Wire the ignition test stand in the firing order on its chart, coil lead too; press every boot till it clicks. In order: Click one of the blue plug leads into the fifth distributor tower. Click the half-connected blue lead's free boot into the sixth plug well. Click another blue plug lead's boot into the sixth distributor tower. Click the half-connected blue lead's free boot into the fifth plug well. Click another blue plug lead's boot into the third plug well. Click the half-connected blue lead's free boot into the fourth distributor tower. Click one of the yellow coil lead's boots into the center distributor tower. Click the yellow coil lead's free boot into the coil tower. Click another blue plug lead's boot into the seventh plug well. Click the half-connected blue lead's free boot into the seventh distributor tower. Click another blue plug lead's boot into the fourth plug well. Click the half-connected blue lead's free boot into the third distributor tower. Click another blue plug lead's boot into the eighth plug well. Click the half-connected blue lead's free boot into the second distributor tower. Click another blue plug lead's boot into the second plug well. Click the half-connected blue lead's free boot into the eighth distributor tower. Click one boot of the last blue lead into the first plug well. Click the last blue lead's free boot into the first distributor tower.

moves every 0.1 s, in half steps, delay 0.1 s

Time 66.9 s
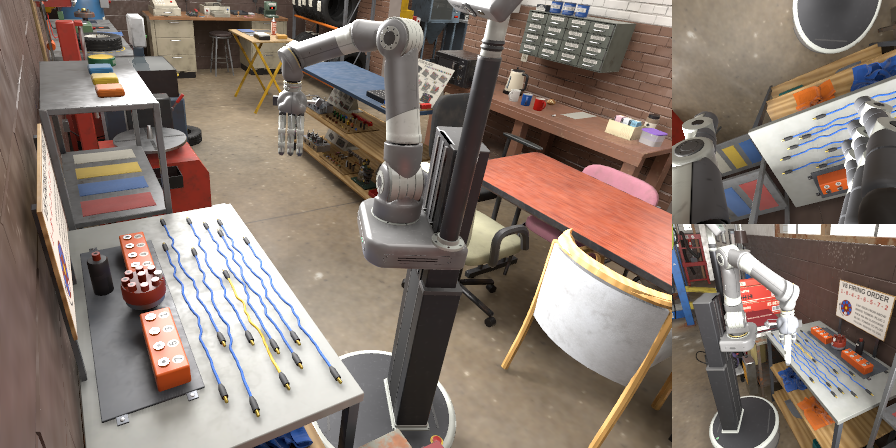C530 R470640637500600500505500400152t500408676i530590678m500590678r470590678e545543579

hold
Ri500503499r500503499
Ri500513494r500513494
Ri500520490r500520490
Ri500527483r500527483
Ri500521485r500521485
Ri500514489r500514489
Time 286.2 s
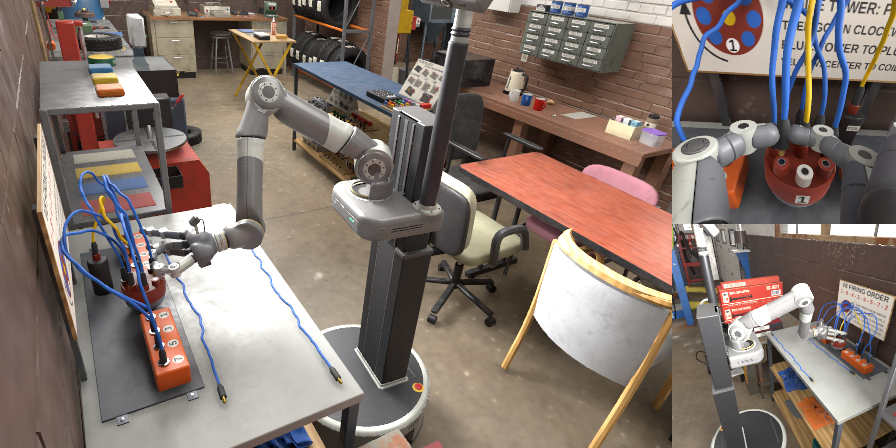C530 R389685502413514452452500588008t500483656i530625657m500514659r470626655e453591587

R502512499
R499510498
R497508499
R497508499
R497508499
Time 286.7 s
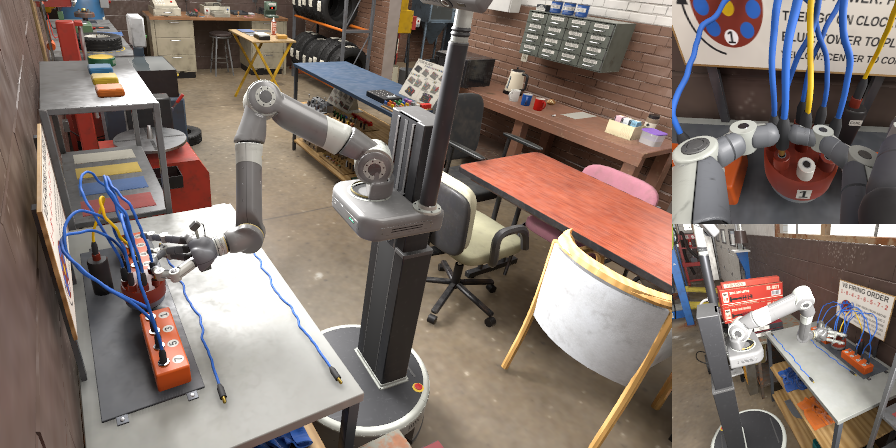C530 R388688502413514452452500588008t500483656i530625657m500514659r470626655e452594586

R500508500
R500506500
R503506501
R503508501
hold
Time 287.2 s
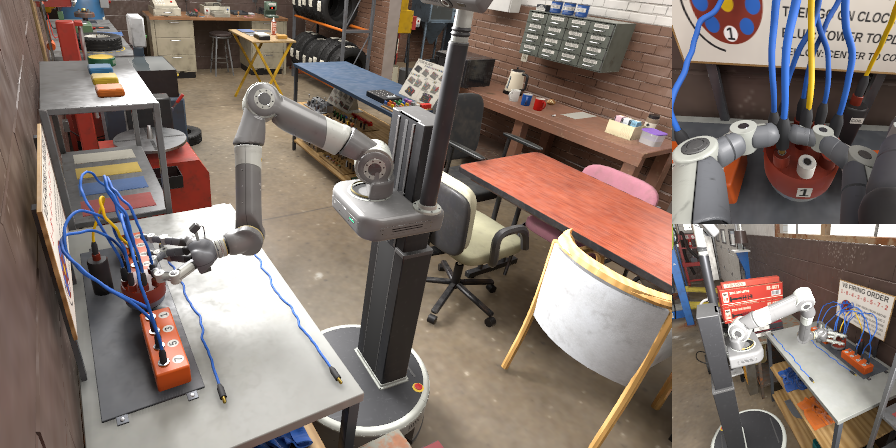C530 R389689502413514452452500588008t500483656i530625657m500514659r470626655e451595586

hold
hold
hold
hold
R500508500
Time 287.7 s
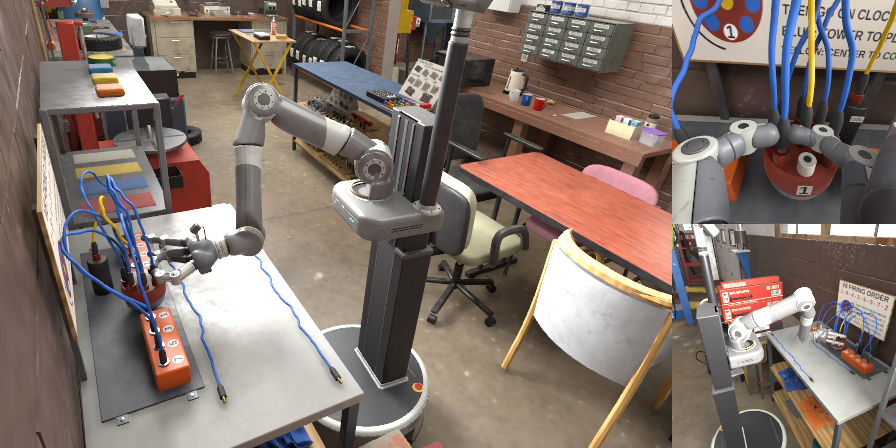C530 R389690502413514452452500588008t500483656i530625657m500514659r470626655e451596586

R500514500
R500518500
R501524502
R501528502
R500526500
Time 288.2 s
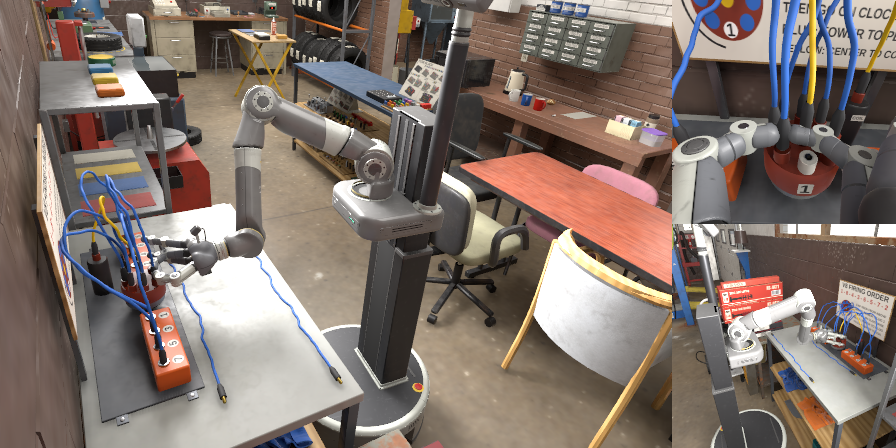C530 R389692502413513452452500588008t500483656i530625657m500514659r470626655e450599586

R500524500
R500522500
R500516500
R500508500
R500506500
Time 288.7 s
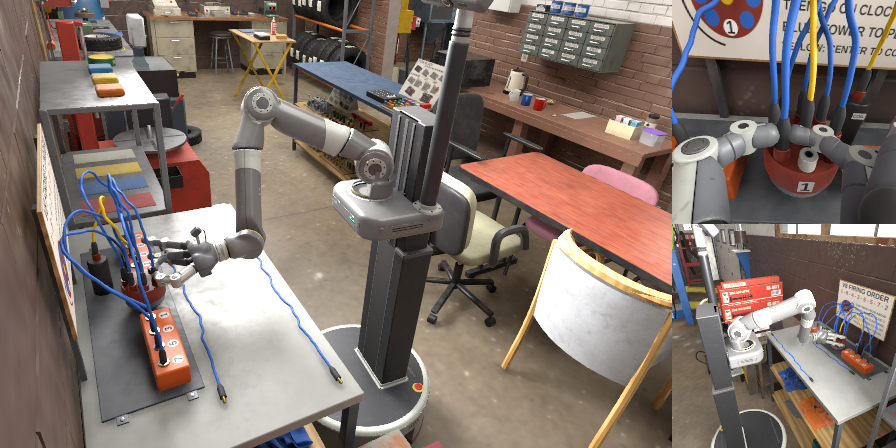C530 R389692502413513452452500588008t500483656i530625657m500514659r470626655e450598586

hold
hold
R501504502t500507497i500501499m500487494
R503502501t500500499i500501500m500499500
R503500501t500499500m500501500
R503500503t500497499m500502499
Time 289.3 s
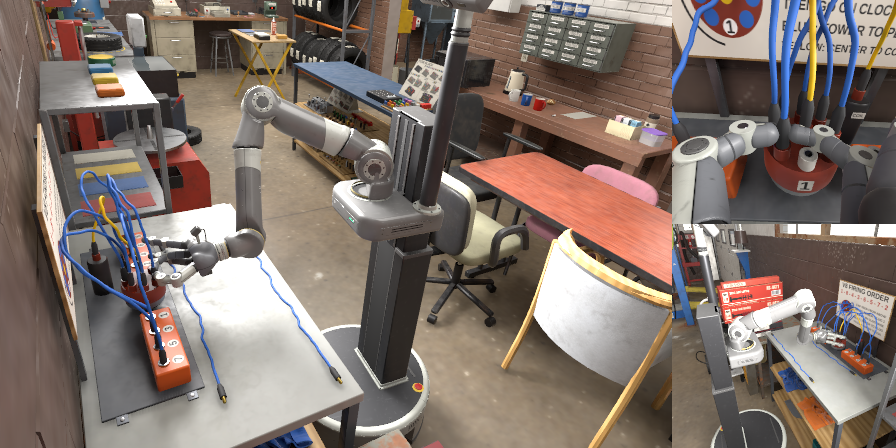C530 R389692502413514452452500588011t500481657i530625657m500516660r470626655e450597586

R516498510501498502500t500497500m500503499
R529494520501498504500t500496500m500503499
R546492532501496510500t500498500m500504500r500499500
R558492545502492518500t500498501r500499501
R563496566507484527500m500502501
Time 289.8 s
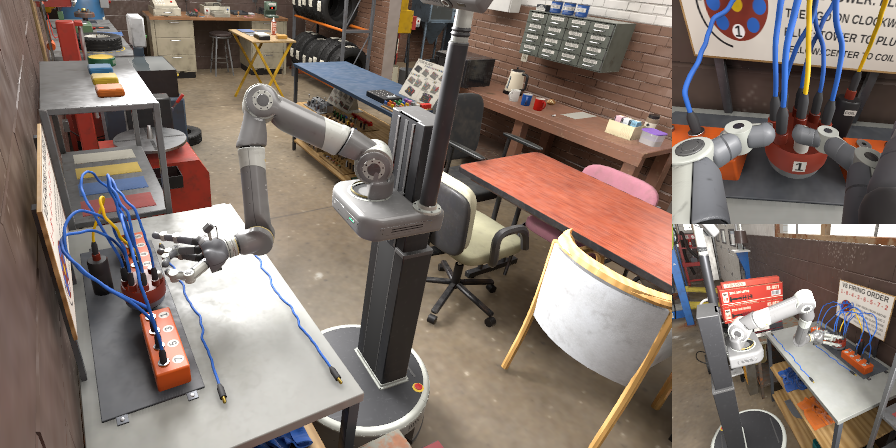C530 R399690509414509449449495586019t500478656i530625657m500520659r470625656e450598592

R566498582510478537500e488530550
R560504590513470540500t500499501r500499501e493524544
R549510587518462536500r500499501e501506535
R540510586524458528500e512478519
R535510585527458521500e518458498
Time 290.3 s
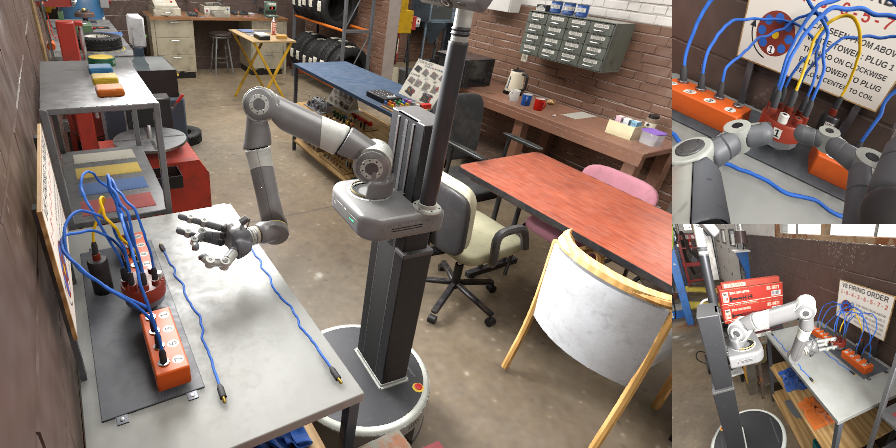C530 R414691532433494426433464564021t500477658i530625657m500521660r470625657e450599602

R530510581533458511500
R525508578538460501500
R522506575544464494500
R518504570547470489500
R516504564548474485500
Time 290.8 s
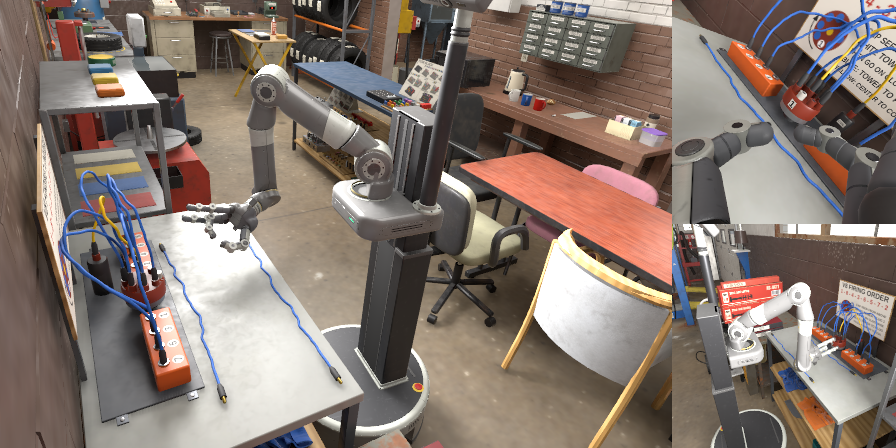C530 R423694552462524411417449521021t500476658i530625657m500521660r470625657e459581593

R517506562552478484500e551438429
R517506560553484483500e556444424
R516506558553488483500
R516508556555490483500
R516510556556492484500
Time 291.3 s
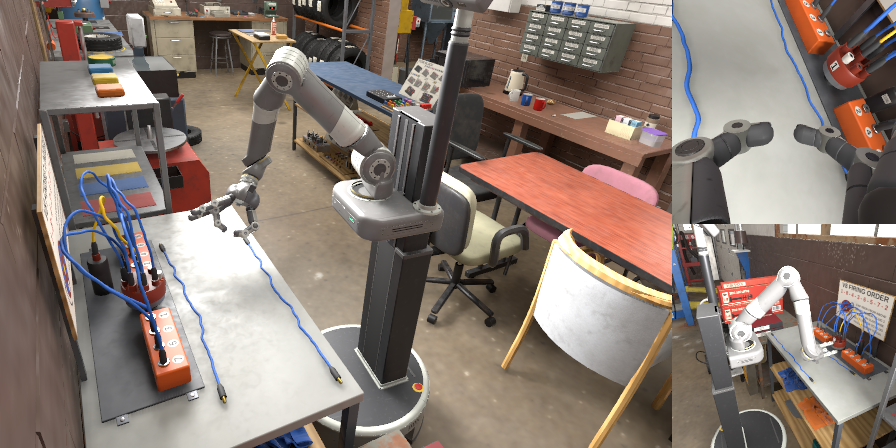C530 R429697569482568429408462487021t500476658i530625657m500521660r470625657e473567575

R517512553557494486500
R516514552558494490500e554484418
R516518552559494494500e551496410
R516524550560492498500
R515530548559488502500
